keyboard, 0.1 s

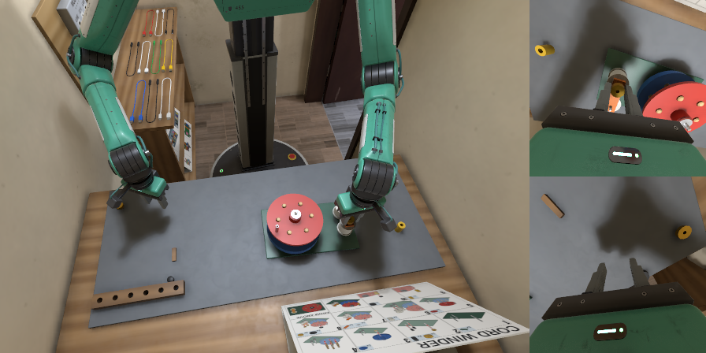R -327 771 423, 1 100 0, -95 1 31, 44. L 240 733 349, 0 100 0, -97 0 -24, 25. Base. Camera 851, 0 83 56, 100 0 0

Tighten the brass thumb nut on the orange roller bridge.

L> e12 x5
